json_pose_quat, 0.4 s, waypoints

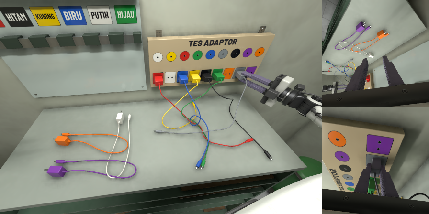R 533 -610 160, 96 26 2, 2 1 -100, 23. L 466 320 261, 38 -57 -73, 85 53 2, 40. Base. Head -22 43. Camera 145 -30 500, 68 -28 -68, -38 -93 0
{"right": {"position": [0.533, -0.610, 0.160], "rotation": [0.568, -0.556, 0.426, -0.432], "gripper": 0.023}, "left": {"position": [0.466, 0.320, 0.261], "rotation": [0.327, 0.451, 0.813, -0.171], "gripper": 0.040}, "base": [0.000, 0.000, 0.000], "head": [-0.385, 0.752]}

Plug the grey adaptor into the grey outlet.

{"right": {"position": [0.528, -0.610, 0.156], "rotation": [0.567, -0.557, 0.429, -0.429], "gripper": 0.040}, "left": {"position": [0.467, 0.319, 0.261], "rotation": [0.326, 0.451, 0.813, -0.171]}, "head": [-0.384, 0.752]}
